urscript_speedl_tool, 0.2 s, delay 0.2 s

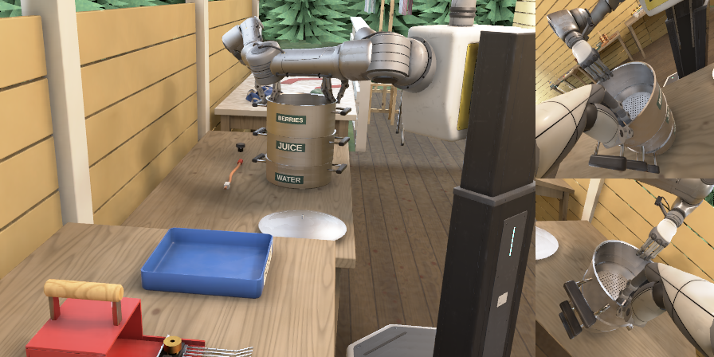R 246 365 1986, 1 100 -2, -100 1 -9, 1, tips 17 41 134, 26 58 136, 7 57 136, -11 61 130. L 6 369 1964, 2 100 -2, -100 2 -8, 1, tips 17 -42 134, 25 -58 136, 7 -59 135, -11 -62 131. Base. Camera 660, 1 32 95, 100 -2 0

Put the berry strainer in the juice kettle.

speedl(in_tool([0.003, 0.000, -0.013, 0.00, 0.00, 0.00]), a=5) # right
rq_move(243) # right
set_thumb([-0.002, -0.011, -0.001]) # right
set_index([0.004, 0.015, 0.000]) # right
set_middle([0.000, 0.015, -0.001]) # right
set_ring([0.000, 0.013, 0.001]) # right
speedl(in_tool([0.000, 0.000, -0.013, 0.00, 0.00, 0.00]), a=5) # left
rq_move(244) # left
set_thumb([-0.002, 0.012, -0.001]) # left
set_index([0.000, -0.010, -0.001]) # left
set_middle([0.000, -0.011, -0.001]) # left
set_ring([0.000, -0.012, 0.001]) # left
set_base([0.000, 0.000, 0.00])
